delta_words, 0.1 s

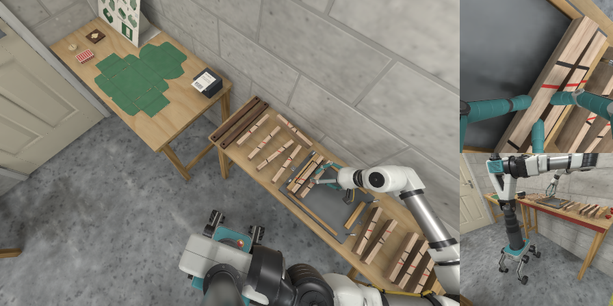R 367 896 235, -33 91 25, -65 -41 64, 25, tips 0 -12 199, 18 13 199, -18 13 200. Base. Head 20 69. Camera 1784, -1 93 36, 100 1 0

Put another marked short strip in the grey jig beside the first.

R left 1 down 4 near 1 tipaway 2 tipright 1 close 15t500529488i491477493m509477494 B500500500
